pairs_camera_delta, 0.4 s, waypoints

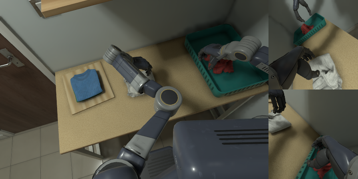R 351 -130 806, 9 46 88, -42 -79 45, 51, tips 15 14 124, 21 80 125, 4 80 125, -13 80 122, -28 82 110. L 41 -76 877, 9 46 88, -94 34 -8, 51, tips 15 -14 124, 21 -80 126, 4 -80 125, -13 -80 122, -28 -82 109. Base. Camera 1687, -9 -46 -88

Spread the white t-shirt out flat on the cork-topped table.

R: position x=+0 y=+0 z=+0 grip=+1 thumb thumb_x=+0 thumb_y=+1 thumb_z=+0 index index_x=+0 index_y=+0 index_z=+0 middle middle_x=+0 middle_y=-1 middle_z=+0 ring ring_x=+0 ring_y=+0 ring_z=+0 little little_x=+0 little_y=+0 little_z=+0 | L: position x=-11 y=+16 z=+12 rotation rx=+0.1 ry=+0.9 rz=+1.9 grip=-2 thumb thumb_x=+0 thumb_y=-1 thumb_z=+0 index index_x=+0 index_y=+1 index_z=+0 middle middle_x=+0 middle_y=+1 middle_z=+0 ring ring_x=+0 ring_y=+2 ring_z=+0 little little_x=+0 little_y=+2 little_z=+0 | base forward=+0 left=+0 turn_left=+0.0
